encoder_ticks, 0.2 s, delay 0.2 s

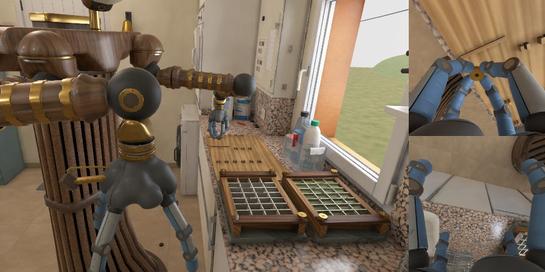R joints 74 95 -82 106 97 -96 -57, 616 -468 323, 0 0 -100, 0 100 0, 195, tips 0 -110 179, 109 0 179, 0 109 179, -109 0 179. L joints 12 89 108 120 -79 -75 97, 268 692 95, 0 1 -100, 62 78 1, 23, tips 0 21 178, 21 0 178, 0 -21 178, -21 0 178. Torso joints 433. Base. Camera 895 -789 697, -41 84 -35, 89 45 4
2887,3133,1116,3253,3155,953,1400,195,0,-110,179,109,0,179,0,109,179,-109,0,179,2188,3064,3276,3416,1144,1199,3156,23,0,21,178,21,0,178,0,-21,178,-21,0,178,433,0,0,2048

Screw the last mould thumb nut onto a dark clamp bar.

2888,3130,1117,3254,3153,952,1400,195,0,-110,179,109,0,179,0,109,179,-109,0,179,2015,3096,3288,3517,1145,1206,3095,8,0,12,173,9,0,172,0,-8,171,-9,0,171,434,0,0,2048
